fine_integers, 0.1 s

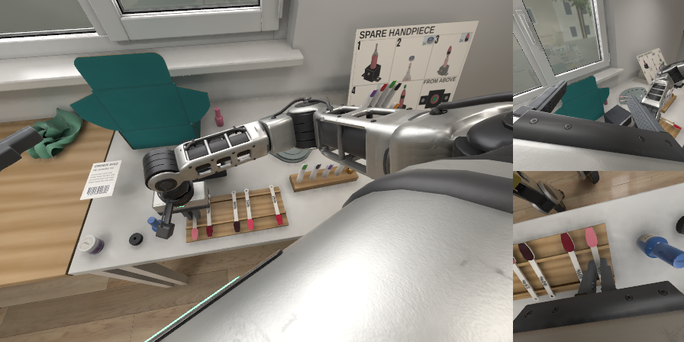R 356 -5 25, 0 0 -100, 37 93 0, 9. L 423 129 380, 54 -84 -7, -79 -48 -38, 110. Base. Head -33 56. Camera 100 -38 525, 47 -30 -83, -54 -84 0
35635,-477,2469,-5989,-30830,-1,892,42291,12885,37992,15705,-13074,18207,11000,0,0,0,-5677,9777

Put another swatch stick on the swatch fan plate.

35625,-473,3118,-6055,-30817,-2,0,42288,12884,37995,15705,-13074,18207,11000,5,6,3,-5667,9771
